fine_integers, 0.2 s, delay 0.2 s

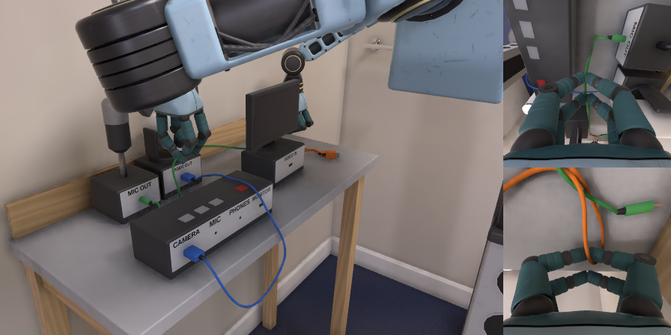R 526 -307 16, 0 -5 -100, 100 3 0, 0, tips 18 -4 108, 19 5 108, -19 5 108, -19 -4 107. L 445 204 140, 1 -10 -99, 100 7 0, 0, tips 18 2 131, 19 -7 132, -19 -7 131, -19 5 132. Base. Camera -85 693 417, 56 -73 -40, -79 -61 0
52567,-30672,1604,21652,22233,-565,0,1850,-400,10761,1857,525,10801,-1857,487,10771,-1857,-446,10737,44475,20409,13986,20915,22378,-1097,0,1801,229,13063,1857,-720,13155,-1857,-707,13137,-1857,514,13187,0,0,0

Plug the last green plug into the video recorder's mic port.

52579,-30699,1592,21654,22233,-563,48,1816,755,9676,1857,-1251,9071,-1857,-1208,9057,-1857,1254,9134,44590,23650,14589,20643,22618,-1109,0,1838,-2558,11161,1857,3357,9840,-1857,3296,9855,-1857,-3539,9681,-3,17,2
